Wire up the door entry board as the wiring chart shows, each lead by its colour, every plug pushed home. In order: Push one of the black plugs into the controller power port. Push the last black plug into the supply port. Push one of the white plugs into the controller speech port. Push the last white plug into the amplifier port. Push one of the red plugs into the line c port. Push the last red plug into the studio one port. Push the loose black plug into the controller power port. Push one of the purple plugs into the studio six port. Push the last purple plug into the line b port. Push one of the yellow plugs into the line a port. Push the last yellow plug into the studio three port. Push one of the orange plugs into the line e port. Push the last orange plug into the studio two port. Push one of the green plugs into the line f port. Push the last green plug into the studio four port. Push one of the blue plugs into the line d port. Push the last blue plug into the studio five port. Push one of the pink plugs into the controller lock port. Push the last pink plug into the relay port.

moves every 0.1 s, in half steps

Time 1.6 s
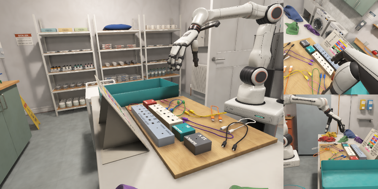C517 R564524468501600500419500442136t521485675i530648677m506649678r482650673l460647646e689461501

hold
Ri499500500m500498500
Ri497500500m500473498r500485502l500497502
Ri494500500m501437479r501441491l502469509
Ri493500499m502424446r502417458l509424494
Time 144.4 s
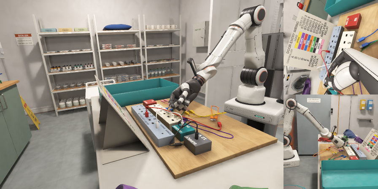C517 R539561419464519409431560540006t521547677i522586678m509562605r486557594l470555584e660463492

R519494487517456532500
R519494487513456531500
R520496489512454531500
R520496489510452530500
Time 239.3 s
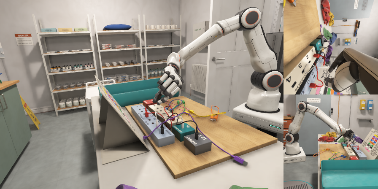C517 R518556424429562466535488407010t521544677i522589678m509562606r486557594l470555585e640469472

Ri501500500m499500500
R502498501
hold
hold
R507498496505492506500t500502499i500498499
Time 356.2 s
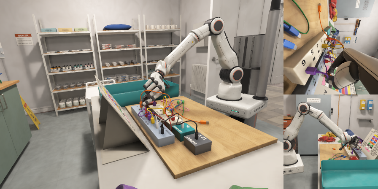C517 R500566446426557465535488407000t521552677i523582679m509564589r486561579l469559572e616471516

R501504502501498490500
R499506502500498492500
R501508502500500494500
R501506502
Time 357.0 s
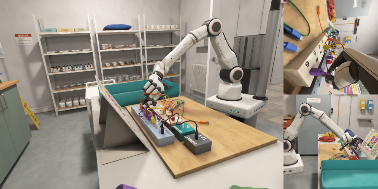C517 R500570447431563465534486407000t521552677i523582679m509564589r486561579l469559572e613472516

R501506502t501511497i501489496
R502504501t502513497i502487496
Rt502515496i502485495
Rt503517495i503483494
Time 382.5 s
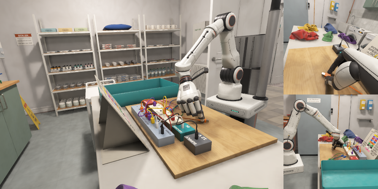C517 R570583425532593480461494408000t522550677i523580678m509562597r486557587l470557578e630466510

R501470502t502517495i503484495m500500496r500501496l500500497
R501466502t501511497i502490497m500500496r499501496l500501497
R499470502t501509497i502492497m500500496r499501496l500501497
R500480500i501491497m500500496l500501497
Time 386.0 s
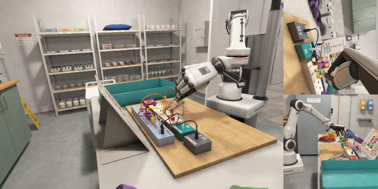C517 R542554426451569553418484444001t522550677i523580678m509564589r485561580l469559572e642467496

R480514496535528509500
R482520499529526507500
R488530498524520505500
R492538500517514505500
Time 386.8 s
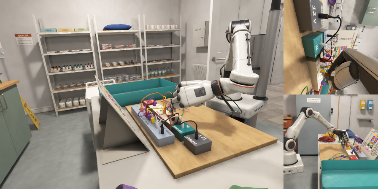C517 R539566426463549579408493461001t522550677i523581679m509564589r485561580l469559572e632482472

R499506502t500510497i502489497
R501502502i501490497
hold
hold
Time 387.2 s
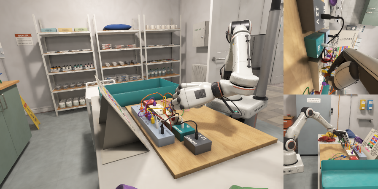C517 R539567426463549579408493461001t522550677i523581679m509564589r486562579l469559572e631483472

hold
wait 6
R498502501496500499500
R495506503494500500500
R493508502492500500500
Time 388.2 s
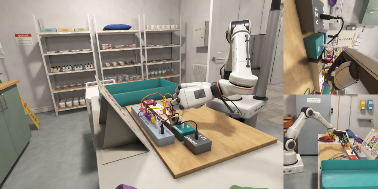C517 R538568426463551578408492461001t522550677i523581679m509564589r486562579l469559572e631482472

R493508502492498500500
R492504500t500512497i502488496
R490502499t501514496i503486495
R484502497t501516495i503484494
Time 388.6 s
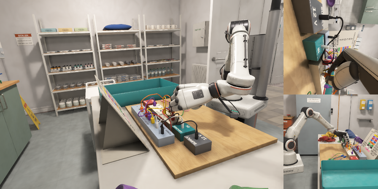C517 R536569425462554575408490461001t522550677i523580679m509564589r486562579l469559572e630482473

R482500497t501518495i503482494
R480498496t502520494i503481493
R476498495t502521493i503481493
R476498495t503523493i503481493
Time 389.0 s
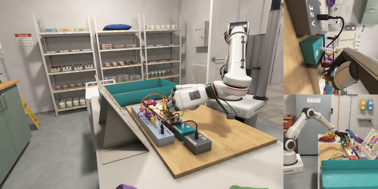C517 R532569424462554575409491461001t520548677i524578678m509564589r486562579l469559572e629484471

R476498495
R480498496
R484498497
hold
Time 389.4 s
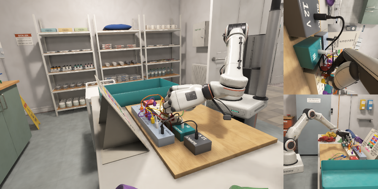C517 R529569422462554575409491461001t520548677i524577678m509564589r486562579l469559572e627486470

hold
R507498504
R512496508
R510496507
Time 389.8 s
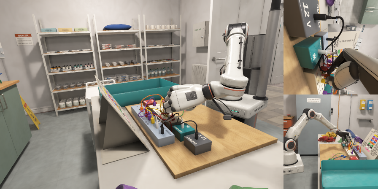C517 R530569423462554575409490461001t520548677i524577678m509564589r486562579l469559572e627485471

hold
hold
hold
R501500502
R503502505t503518495i501487495m500500503r500499502l501499502
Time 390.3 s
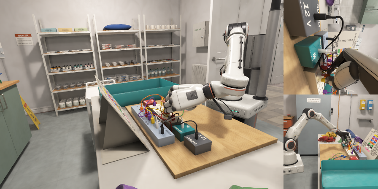C517 R530569423462554575409490461001t520548677i524578678m509564589r486562579l469559572e627485471

Rt502508497i499498498m500499506r500498505l501498504
R502500507t502501499i499506499m500496511r500495510l501497510
R501500509t502500499i499506500m499498511r500497511l501498506
R499498510i499505500m499500508r500499507l500499503
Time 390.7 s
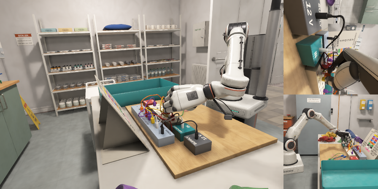C517 R531570424462554575409490461002t521548677i523583678m509561600r486557590l470556581e628485471

R497498510i499504501m500500503r500500503l500500502
R497498510m500500503r500500502
Rl501500503
hold
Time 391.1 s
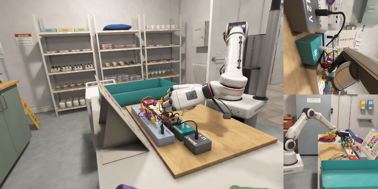C517 R530570425462554575409490461003t522549676i522585678m509561605r486557593l469556583e628484472

Rt500502500i500498500
Rt500504500i501495500
Ri501494500
Rt500503501i501494500
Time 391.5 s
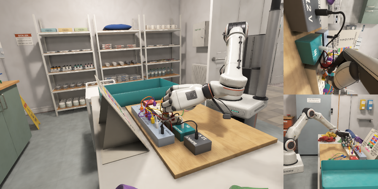C517 R530570425462554575409490461000t522552676i523581679m509561606r486557594l470556584e628484472

Rt499503501i500494500
Rt499504500i500494500
Rt500506499i501493499
Rt500506500i501492498
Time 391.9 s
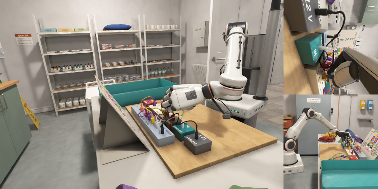C517 R530570425462554575408490461000t521556677i523577679m509561606r486557594l470556584e628484472

Ri501496499
Rt500505500
Rt500504498i501493498
Rt501510496i502486495m500500497r500501497l500500499
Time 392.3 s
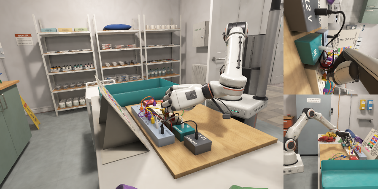C517 R530570425462554576408491461000t521559678i523577679m509561606r486557594l470556584e628484472

Rt502516494i504479493m500499495r500500496l500500496
Rt502521492i504476491r500500496l501501496
Rm500500495r500500496l501501496
Rm500500495r500500496l501501497
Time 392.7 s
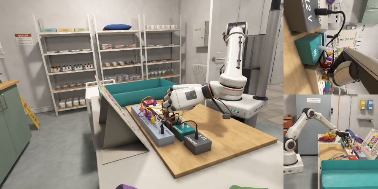C517 R530570425462554576408491461000t521559677i523574679m509561601r486557590l470557580e628484472

Rm500500496r500501496l501501497
Rm500500496r500501496l500501497
Rm500500496r500501496l500501497
Rm500500496r500501496l500501497
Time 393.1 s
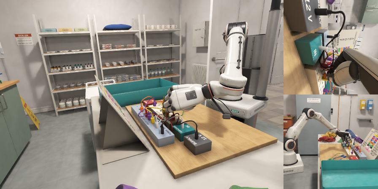C517 R530570425462554576408491461000t521560677i523574679m509561594r486558584l470558575e628484472

Rm500501497r499501497l500501497
Rm500501497r499501497
Rm500502498r499502498
Rm500502498
Rr500502499
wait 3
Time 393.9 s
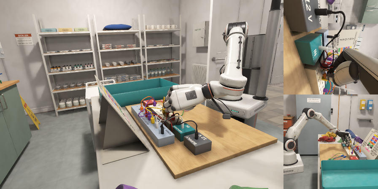C517 R530570425462554575408491461000t521560677i523574679m509564589r486561579l469559572e628484472

hold
hold
hold
hold
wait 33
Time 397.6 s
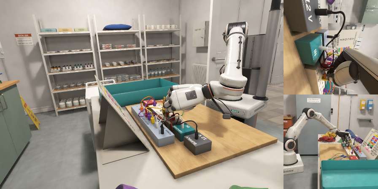C517 R530570425462554575408491461000t521560677i523574679m509564589r486561579l469559572e628484472

R502488501498502499500
R502476499494502498500t502515495i503483494m500499503r500500502l501499502
R501462498487506494500t501501498i500497498m500499508r500499505l500499504
R499456504480510490500t501490500i499510500m500496512r500497511l500499507
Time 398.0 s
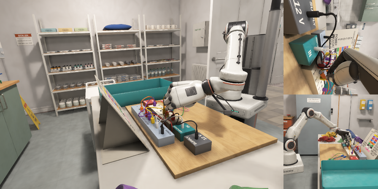C517 R531567425464556574408491463000t521559677i524574679m509563591r486560581l469559574e628483474

R495452509473514485500t501488500i498516501m500499509r500498507l501497509
R492448512464518481500t500490501i499510500m500500504
R491452516458520479500m500500503r500500503l501498504
R490460518456520478500m500500503
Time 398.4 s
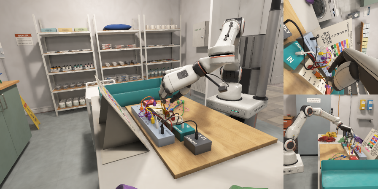C517 R530558425481575563403495476005t521547677i522586678m509561602r486558589l470555583e628477482

R490464518455522478500m500500503r500500503l500500501
R490470518455522478500m500501502r500499502
R490478518455522478500r500499502
R492486520455522478500
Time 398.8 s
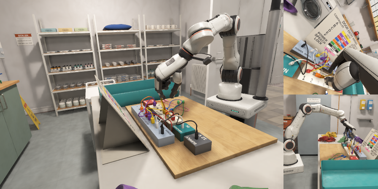C517 R529552427506595531401509493006t521547677i522586678m509562605r486557593l469555584e626473491

R492492519459522477500
R491502516463522478500
R492514512467518484500
R496524511474514488500
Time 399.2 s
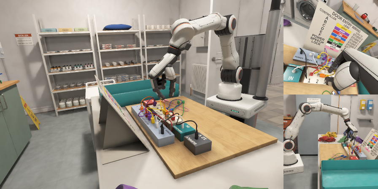C517 R528553428524597501403524504006t521547677i522586678m509562606r486557594l469555584e624471498

R500530508482510490500
R501534504489506495500
R503530505
R503522503498502499500i499500500
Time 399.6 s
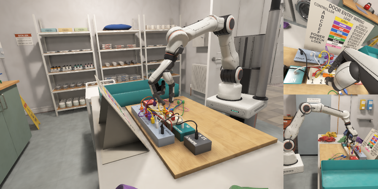C517 R528560429529595491405529506006t521547677i522586678m509562606r486557594l469555584e623471499

R504510501
hold
hold
R501498502
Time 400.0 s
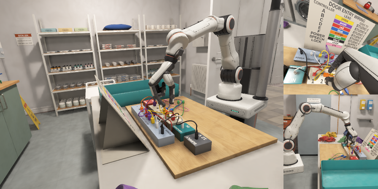C517 R529561429529595490405529507006t521547677i522586678m509562606r486557594l469555584e623471499

R501500502t500499500i499501500
R499510504501500498500
R498520506
R496530507501500498500
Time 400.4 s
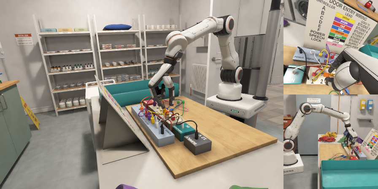C517 R528564429530595491405530507007t521546677i522587678m509562606r486557594l469555584e622472499

R498532508501500498500
R498530506
R501524502
R501518502500502500500i499500499
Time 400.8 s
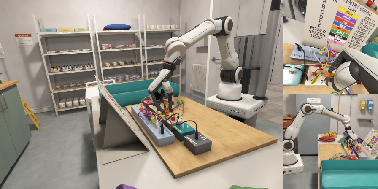C517 R528570430531595491405531507008t521546677i522587678m509562606r486557594l469555584e620473498

R501512502
R501506502i500501500
R504502501500500500500i500501501
Rt500504500i500499501
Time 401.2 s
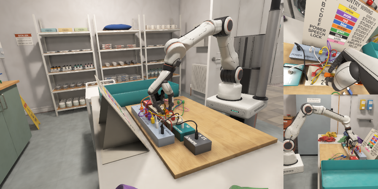C517 R528572430531595491405531508008t521546677i522587678m509562606r486557594l469555584e620473498

Rt500506500i500495500
Rt500506500i500494500
Rt500506500i501494500
Rt501506498i501494498
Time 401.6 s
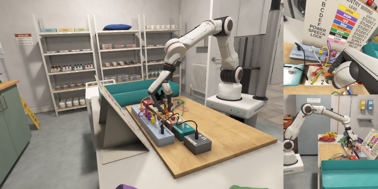C517 R528571430531595491405531508001t521550678i522583679m509562605r486557594l469555584e620473498

Rt501514496i502486496m500500496r500501497l501501497
Rt502522493i503479493r500500496l501501496
Rt502523493i504478493m500500495r500500496
Rm500500496r500500496l501501496
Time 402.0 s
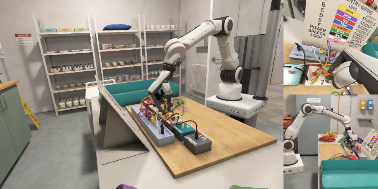C517 R528572430531595491405531508000t521552677i522582679m509563601r486557590l470556581e620473498

Rm500500496r500500496
Rm500500496r500501496l501501497
Ri503478492m500500496r500501496l500501497
Rm500500496r499501496l500501497
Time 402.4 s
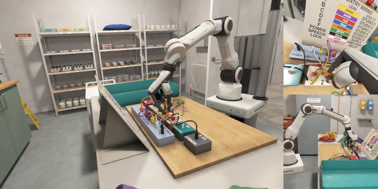C517 R528572430531595491405531508000t521552677i523582679m509563596r486558585l470558577e620473498

R502496501m500500496r499501496l500501497
R502494501m500500496r499501497l500501497
R502490501m500500496r500502497l500501498
R501490502
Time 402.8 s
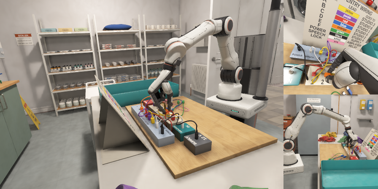C517 R528570430531595491405531508000t520552677i523582679m509563591r486559580l469559573e620473498

hold
R499496502m500501498r499502499
hold
hold
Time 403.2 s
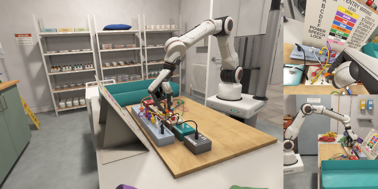C517 R528570430531595491405531508000t520552677i523582679m509564589r485561579l469559572e620473498

R503494497510492509500
R505490491522484517500
R506490487525482520500
R506492487525482520500
